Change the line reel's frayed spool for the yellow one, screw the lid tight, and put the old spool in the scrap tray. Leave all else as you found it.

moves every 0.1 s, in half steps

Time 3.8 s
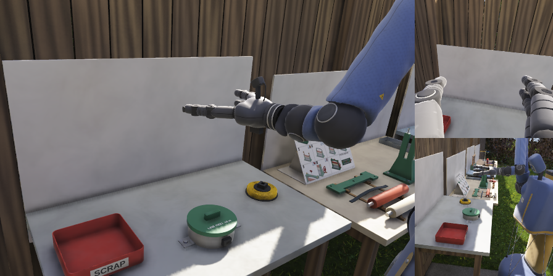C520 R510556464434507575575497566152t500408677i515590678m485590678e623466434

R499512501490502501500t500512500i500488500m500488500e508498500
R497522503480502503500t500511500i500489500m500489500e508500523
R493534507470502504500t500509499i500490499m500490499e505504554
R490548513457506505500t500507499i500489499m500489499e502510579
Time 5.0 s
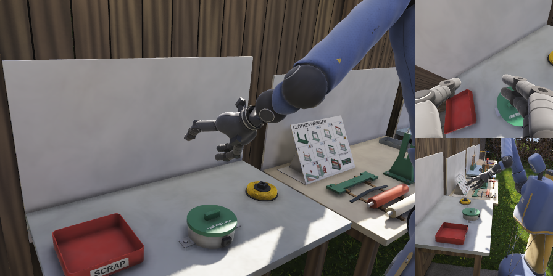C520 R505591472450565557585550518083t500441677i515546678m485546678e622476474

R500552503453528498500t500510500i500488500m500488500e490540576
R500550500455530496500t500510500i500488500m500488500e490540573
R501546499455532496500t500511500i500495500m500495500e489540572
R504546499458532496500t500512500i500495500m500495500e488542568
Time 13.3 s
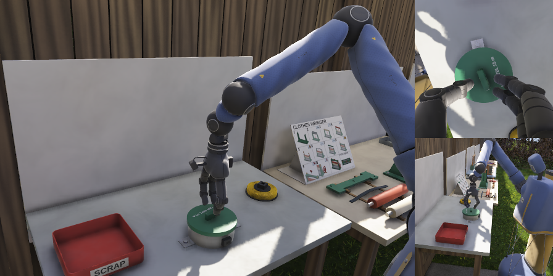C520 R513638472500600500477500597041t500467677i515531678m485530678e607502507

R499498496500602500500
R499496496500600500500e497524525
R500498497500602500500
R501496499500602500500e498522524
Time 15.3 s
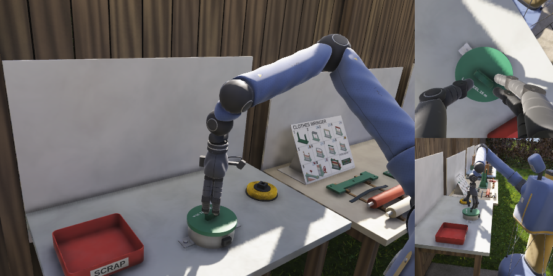C520 R513638472500600500475500403041t500467677i515531678m485531678e604523526

R501498496500596500500e498518513
R501498499500598500500
R500498497499598501500e498520513
R500498497499596501500
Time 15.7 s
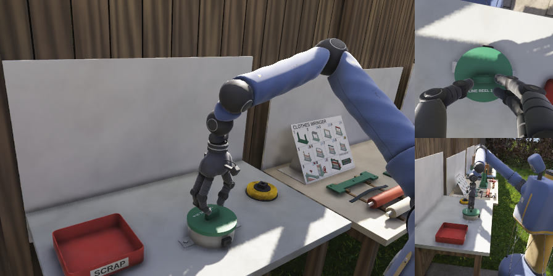C520 R513638472499600500418500443041t500467677i515531678m485531678e603526528

R500498497500596500500e497518511
R500498497500598500500
R501496496500598500500e497518511
R501502496500594500500e501498501
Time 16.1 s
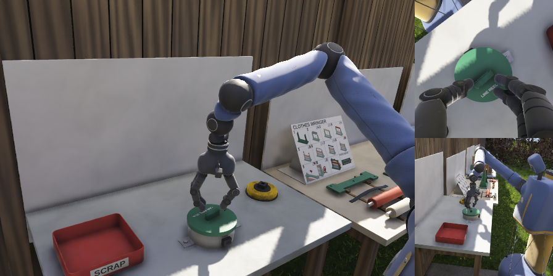C520 R513638472500600500401500511041t500467677i515531678m485531678e602530530

R500512497500588500500e504474485
R500520497500568500500t500505500i500495500m500495500e502484490
R500528497499534501500e497510506
R501528499t500505500i500495500m500495500
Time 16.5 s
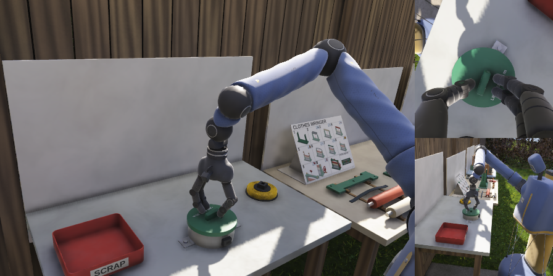C520 R513643472500600500412500548033t500471677i515527678m485527678e602527528

Rt500505500i500495500m500495500
R500500497500500500500t500505500i500495500m500495500
Rt500505500i500495500m500495500
Rt500505500i500495500m500495500
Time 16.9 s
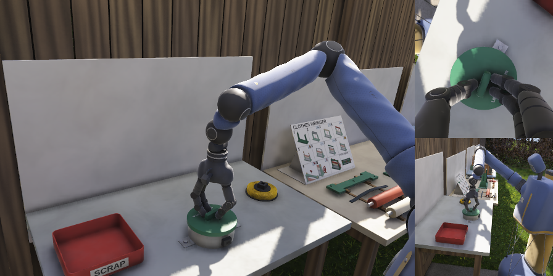C520 R513644472500600500412500548023t500477677i515523678m485522678e601528528

Rt500505500i500499500m500495500
Rt500505500m500495500
Rt500502500m500495500
Rt500499500m500495500
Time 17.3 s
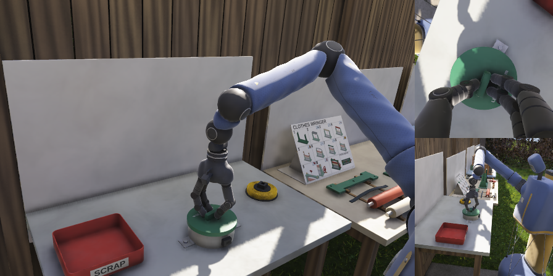C520 R513644472500600500412500548016t500480677i515523679m485516678e602528528

Rt500499500m500495500
Rm500494500
Rm500494500
Rt500505499i500496499m500497499
R500498497500488500500t500515494i500489496m500490495
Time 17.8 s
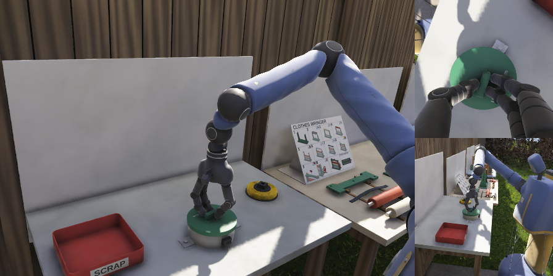C520 R513644472500600500412500548015t500479677i515522678m485512679e602528528

R500498497500466500500t500523489i500482493m500484491
R500496497501442501500t500526487i500480492m500481490e503490494
R500496497501420501500t500521491i500484495m500484493
R500494497501406499500t500519491i500486495m500485493e503482489
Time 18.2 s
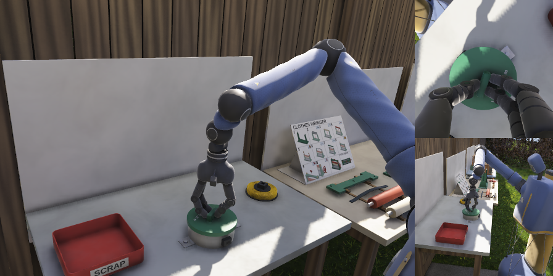C520 R513645472499600500401499511011t500482676i515520677m485511678e602527527

R501494499501402499500t500522490i500484494m500483492
R500494497501400499500t500525488i500481493m500480491e503482489
R501494499500400500500
R500494497501402501500e504480487
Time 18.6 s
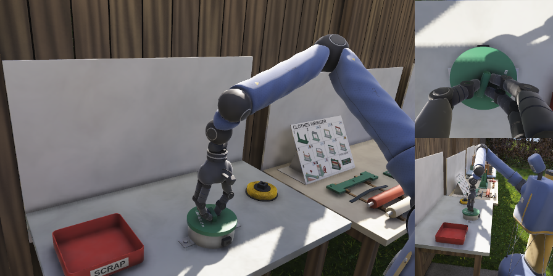C520 R513644472500600500419500442011t500482676i515520677m485511678e603523525

R500494500501402501500i500482493
R499494499503402500500e502480484
R499494499501402499500
R499494499503400500500e500480483
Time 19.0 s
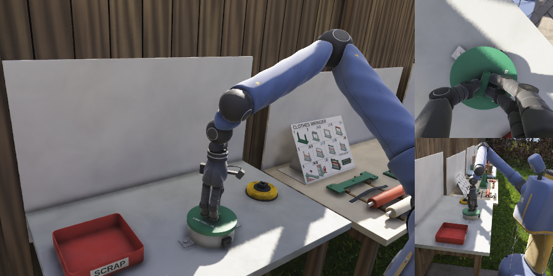C520 R513644472500600500477500403011t500482676i515520678m485512678e603519522

R499494499501400501500
R499494499501402501500e503478483
R499494499503402500500
R499494499503400500500e500478480
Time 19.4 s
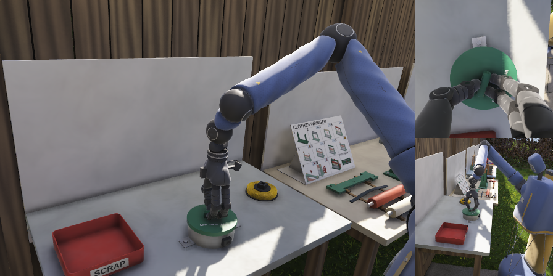C520 R513644472500600500547500412011t500482676i515520678m485512678e604514518

R499492499501400501500
R499492499501402501500e503480483
R497492497501402501500e502478479
R497492497501402501500e500478477
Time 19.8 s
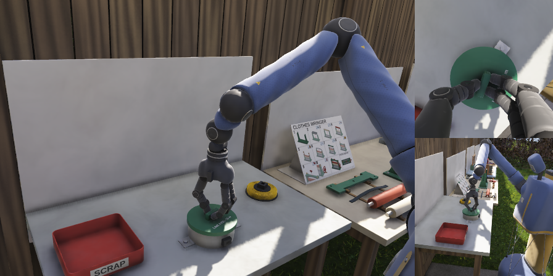C520 R513644472500600500594500465011t500483676i515520678m485512678e604510514

R499492496501400501500e502480479
R499492496501402501500e503480480
R499492496501402501500e503480480
R499492496501400501500e502480479
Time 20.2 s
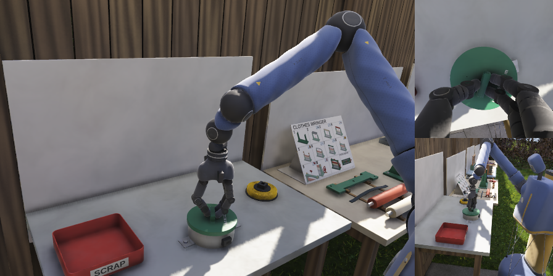C520 R513644472500600500593500536011t500482676i515520678m485512678e604505509

R499492496500400500500e502480479
R499492496500402500500e502482479
R499492496500402500500e502480479
R499492496501402501500e502480479
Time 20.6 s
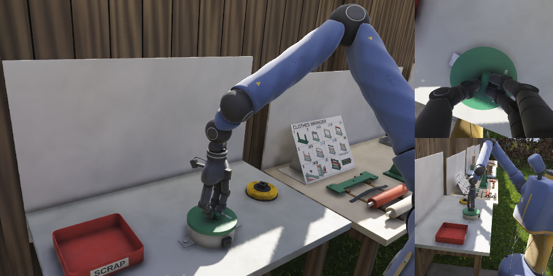C520 R513644472500600500546500589011t500482676i515520678m485512678e604500504

R500492497501400501500e503480477
R500492497500400500500e503482477
R500492497500400500500e502482476
R500492497500402500500e500482475
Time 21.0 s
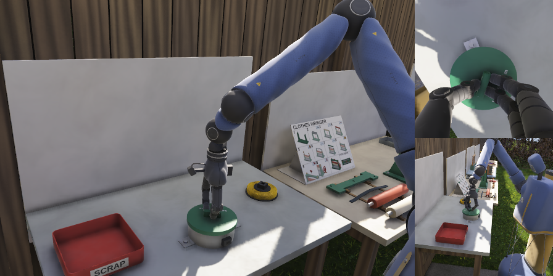C520 R513644472500600501475499597011t500482676i515520678m485512678e604496498

R500492497500412500500e501500501
R500492497500428500500t500524489m500479490e504528541
R500492497500452500500e503536550
Re501522530
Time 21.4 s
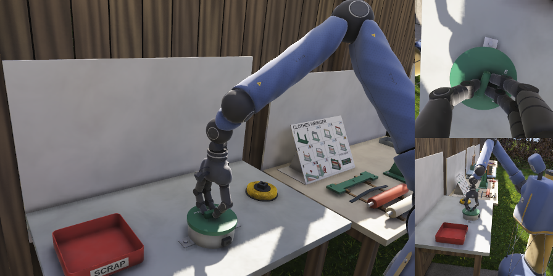C520 R513644472499600500429499571011t500482676i515520678m485512678e605499502

R500492497500496500500
hold
Rt500523489i500483493m500480490
Rt500511496i500492498m500490496
R500494497t500499500i500501500m500500501
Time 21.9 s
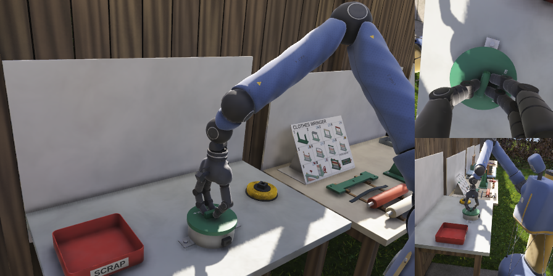C520 R513644472499600500428499569011t500482676i515520678m485512678e605500503

R501496496t500498500i500502500m500502500
Rt500498500i500503500m500503500
R500488497t500497499i500503499m500503499
R500472497t500492500i500508500m500513499
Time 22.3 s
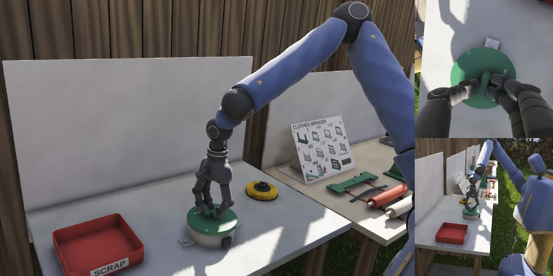C520 R512642472499600500428499570019t500478676i515523678m485515678e605499503

R500466497500522500500t500489500i500511500m500517499
R501470496500560500500i500507500m500514500
R501482499500586500500i500503500e501538547
R501492499499594499500t500498500e496548554
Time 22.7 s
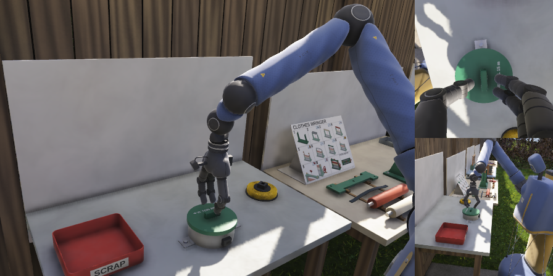C520 R513637472499600500466500594040t500468677i515532678m485531678e608501507

R500500500499598499500t500499500e494538539
R499498496500598500500
R500496494500598500500
R501496496500598500500e497522520
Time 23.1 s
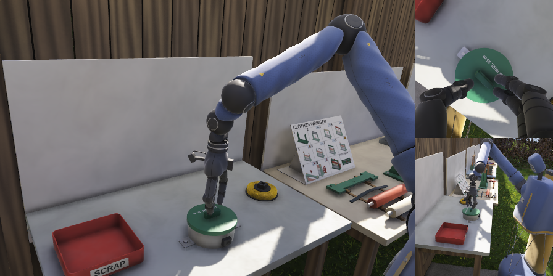C520 R513637472500600500536500593041t500468677i515532678m485531678e607508514

R500498497500598500500
R500498497500598500500
R500498497500598500500e495524521
R501498499500598500500
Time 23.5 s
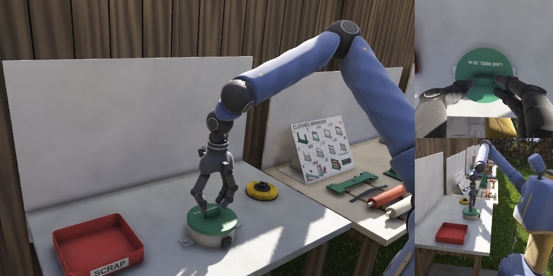C520 R513637472500600500589500546041t500468677i515532678m485531678e606512518

R500496497500598500500e497520517
R500498497500598500500
R500498497500598500500e496520515
R500498497500600500500
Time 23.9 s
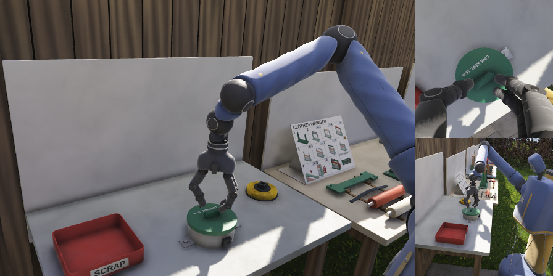C520 R513637472500600500597500475041t500468677i515532678m485531678e606516521

R501498496500598500500e497522517
R501502496500594500500e497512508
R500510497500586500500e496508504
R500518497500568500500t500505500i500496500m500495500e491514508
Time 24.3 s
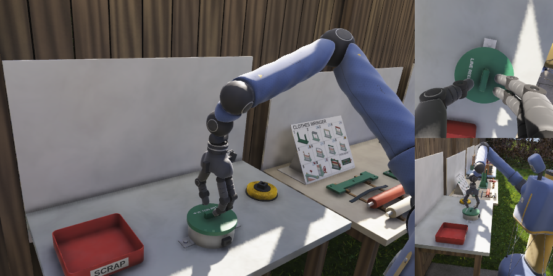C520 R513639472500600500561500421041t500468677i515532678m485531678e605518522

R500528497500538500500e490522513
R500528497t500505500i500496500m500495500e490520513
R501516499t500505500i500496500m500495500
Rt500505500i500496500m500495500
